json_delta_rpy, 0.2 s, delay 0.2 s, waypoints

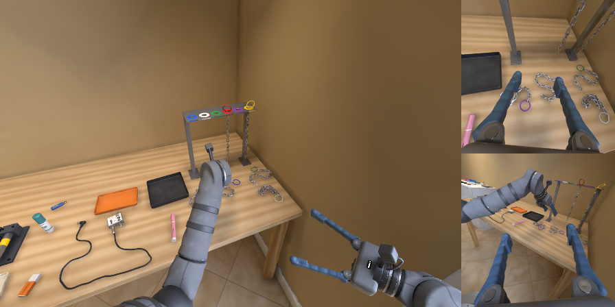R 430 -121 219, 45 88 -12, 86 -39 33, 124. L 699 205 155, 73 24 -64, 31 -95 -1, 75. Camera 106 17 702, 79 16 -59, 20 -98 0

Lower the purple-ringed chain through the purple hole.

{"right": {"position": {"x": 0.0, "y": 0.1, "z": 0.0}}, "left": {"position": {"x": -33.8, "y": 8.0, "z": -83.4}, "rotation": {"roll": 0.0, "pitch": 0.0, "yaw": -0.3}}}
